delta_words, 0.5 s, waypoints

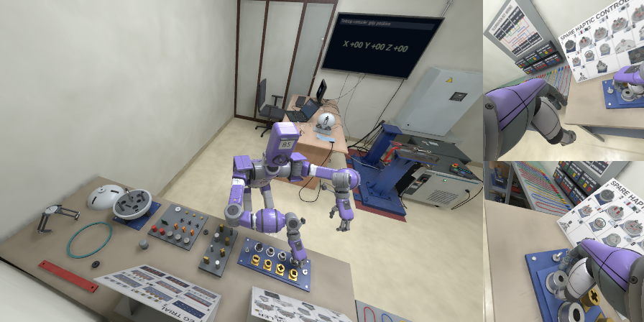R 334 946 379, -2 100 -2, 35 -1 -94, 33, tips 15 23 124, 25 71 125, 5 71 125, -10 44 55. L 513 757 479, 0 100 0, -20 0 98, 53, tips 15 -13 124, 24 -81 125, 7 -81 125, -10 -41 66. Base. Camera 1000, 3 63 78, 100 -6 0

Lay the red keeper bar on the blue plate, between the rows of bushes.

R left 42 up 69 away 5 cw 2 open 20t500490500i499509500m501511500r500497509 L right 0 open 1t500499500i500500500m500500500r500500500
